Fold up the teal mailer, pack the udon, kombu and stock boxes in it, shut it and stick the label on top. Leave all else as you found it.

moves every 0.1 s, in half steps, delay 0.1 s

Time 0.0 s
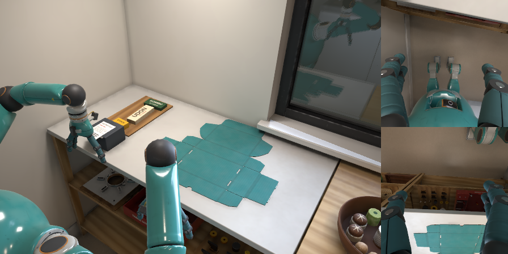C534 R484671389501600499412501548126t500425646i512574647m488574647e485649324 L407678472499600500588501453126t500575645i512426647m488426647e340638498

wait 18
Rt500501500i500499500m500499500 Lt500499500i500501500m500501500
R500498500t500509500i500491500m500491500 L500498500t500491500i500509500m500509500
R500496500t500512500i500488500m500488500e494492496 L500494500t500488500i500512500m500512500
Rt500511499i500489499m500489499 Lt500489500i500511500m500511500
Rt500508499i500490499m500490499 Lt500492500i500511500m500511500
Rt500506500i500489500m500489500 Lt500494500i500511500m500511500
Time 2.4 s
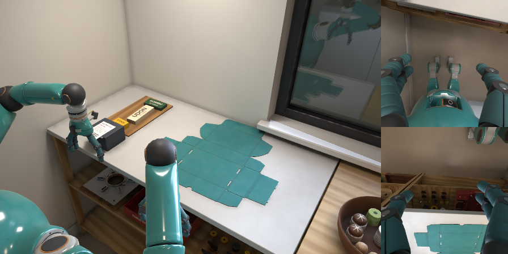C534 R484671389501600499412501548108t500437646i512562647m488562647e484648324 L407678472499600500588501453108t500563646i512438647m488438647e340638498

Rt500506500i500488500m500488500 Lt500494500i500511500m500511500
Rt500506500i500488499m500488499 Lt500494500i500511500m500511500
Rt500507500i500488494m500488494 Lt500493500i500511496m500511496
Rt500508500i500487488m500487488 Lt500492499i500511491m500511491
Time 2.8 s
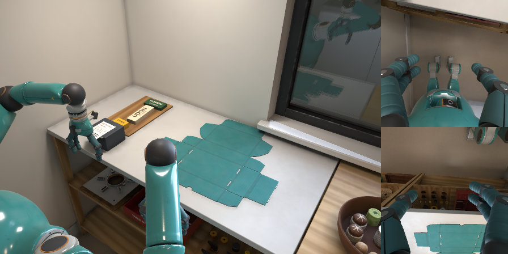C534 R484671389501600500412501548086t500445646i512548646m488548646e484648324 L407678472499600500588501453087t500556646i512451647m488451647e340638498

Rt500509499i500487486m500487486 Lt500492500i500513485m500513485
R500498500t500509495i500489490m500489490 Lt500491496i500511488m500511488
R500494500t500509491i500497495m500497495e500494498 L500494500t500491493i500510493m500510493e502500502
R500486498t500510489i500498499m500498499e500486496 L500484498t500491489i500503497m500503497e504498502
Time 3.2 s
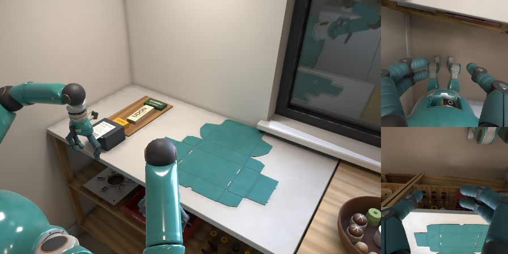C534 R484671389501600500412501548058t500455644i512530632m488530632e484648324 L407678472499600500588501453060t500546645i512468633m488468633e340638498

R498474496502500500500t500512489i500497500m500497500e498478494 L500474498t500488487i500503499m500503499e504490500
R496462494504500498500t500510493i500497500m500497500e496470490 L498468500t500490491e504482498
R494452490504500498500t500504499i500498499m500498499e494462488 L498460500t500494497i500501500m500501500e502474496
R494446488504500498500t500494504i500499500m500499500e494460488 L500452498t500501504i500505499m500505499e504470494
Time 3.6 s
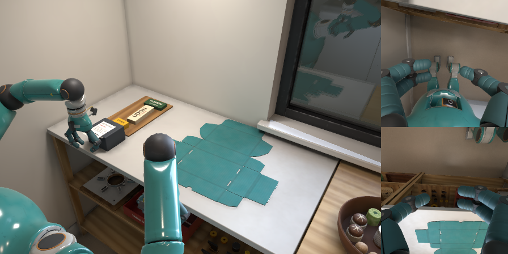C534 R484665388501600501412501548041t500470631i512527631m488527631e484643323 L407672472499600500588501453041t500531631i512473631m488473631e341636498

R494442488506500498500t500499499e496462490 L500450498t500505503i500501500m500501500e504468494
R494444490506500496500t500502497e496460490 L500452500502500500500t500500498e502464494
R494448492e494458490 L500456502t500497496e500462494
R496452492504500498500t500502499e494460490 L500458500e500464494
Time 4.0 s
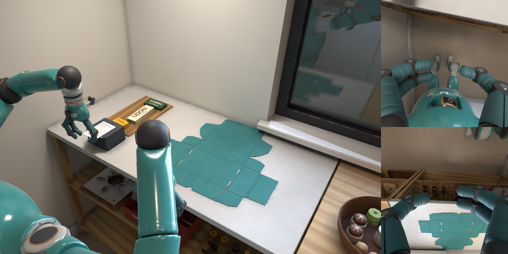C534 R483654386503600505412500548042t500468632i512526631m488526631e483635320 L407663472499600500588501453041t500533633i512475630m488475630e342629497

R496454492504500498500t500502500e494462488 L500460500t500497499i500499500m500499500e500466494
R496452492504500498500t500502500e494462490 L500458500e500464494
R496454492504500498500e494464490 L500458500e500464494
R496456492504500498500e496466490 L500462500e500466496
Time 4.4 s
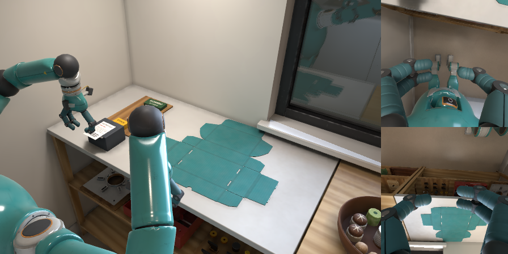C534 R482642384505600508412501548038t500472630i512526631m488526631e482626318 L407652472500600501588501453037t500528630i512474630m488474630e342621495

R496452492504500498500e494462488 L500460500e500464494
R496452492506500498500e494462490 L500458500e498462494
R494452490506500496500e494464488 L500460500e498462494
R494448490506500496500e494462488 L500456500e498460494
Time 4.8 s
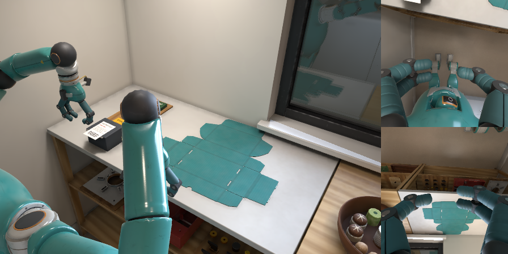C534 R481632383507599511412500548037t500472630i512526631m488526631e480618316 L407643472500600501588501453037t500528630i512474630m488474630e342613494

R494448490506500496500e492460486 L500458500e498460494
R494446488506500496500e492460484 L500456500e496458492
R492442484508500496500e490460484 L500456498e496456490
R492442484508500496500e490462484 L500458498502500498500e496458490
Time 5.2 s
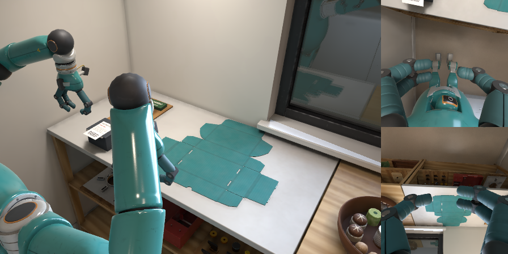C534 R480622381510598515412501548037t500472630i512526631m488526631e479610313 L407635472500600501588501452037t500528630i512474630m488474630e342604492

R492446484508500496500e492464484 L500462500e496462492
R490440482508500496500e490460480 L500458500e496458490
R488436478510500496500e488456476 L500456500e494454486
R486430472512500494500e484456472 L498456498e494452484
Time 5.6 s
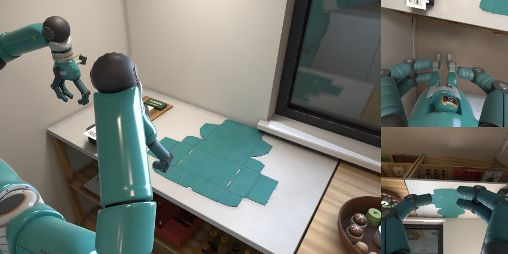C534 R478607377513597522412501548037t500472630i512526631m488526631e477601309 L407624472500600502588500452037t500528630i512474630m488474630e341594490

R482426468514500492500e482458470 L498456498e492450482
R482432468512500492500e482462468 L500462500e494456482
R482436466512500494500e482464468 L500466502e494460480
R482438464514500494500e480468462 L500468502e494460476
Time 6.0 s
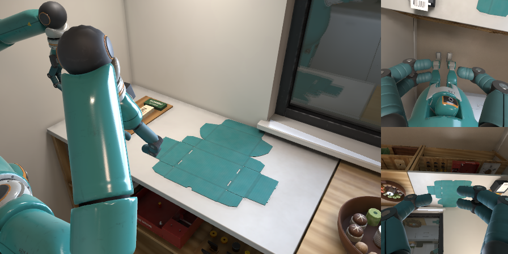C534 R474592370518593531412501548037t500472630i512526631m488526631e473592303 L407615471500600502588501453037t500528630i512474630m488474630e339584486

R482444466514500492500e477468456 L502474502500500500500e492460472
R484460472510500494500e480474462 L502484502498500500500e494472476
R490476482506500496500e488486478 L502496504498500502500e498490486
L502510506
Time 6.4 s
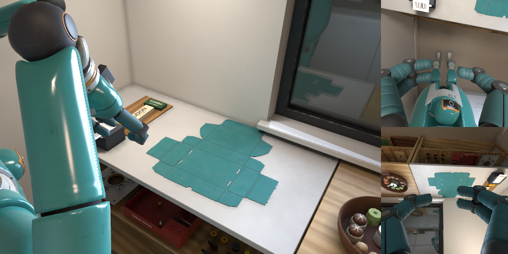C534 R470580363523589540412501548037t500472630i512526631m488526631e468586294 L407609472500600501588500452037t500528630i512474630m488474630e338576481

R500496500
hold
R498496496502500500500
R498498496 L498494498500500500500
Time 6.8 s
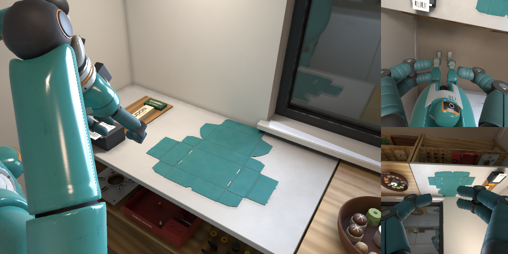C534 R470579363523589540412501548037t500472630i512526631m488526631e468585294 L408611473499600500588501453037t500528630i512474630m488474630e338577481

hold
L500498500 B501498500
B503494499
B505489499
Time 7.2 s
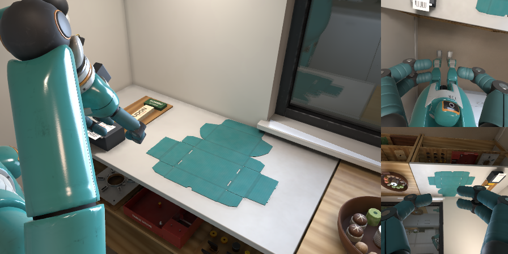C534 R470579363523589540412501548037t500472630i512526631m488526631e468585294 L407610473499600500588501452037t500528630i512474630m488474630e339577481

B507485498
B509481498
B511478497
B512474497
